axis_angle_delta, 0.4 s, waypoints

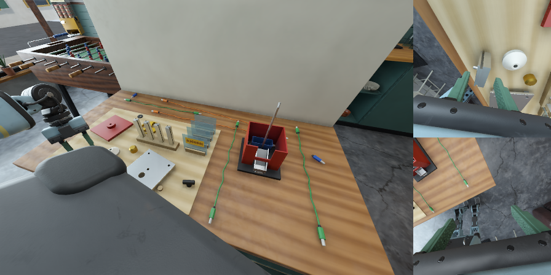R 378 -281 405, -1 1 -100, 0 -100 -1, 110. L 216 613 88, -10 -36 -93, 97 -26 0, 48. Base. Head 32 45. Camera 154 43 521, 60 37 -71, 53 -85 0

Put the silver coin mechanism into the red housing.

right position: 0.0 0.0 0.0
left position: -0.1 -0.3 -3.3; rotation: 0.00 0.00 1.00 0.5
base: 0.0 0.0 0.0
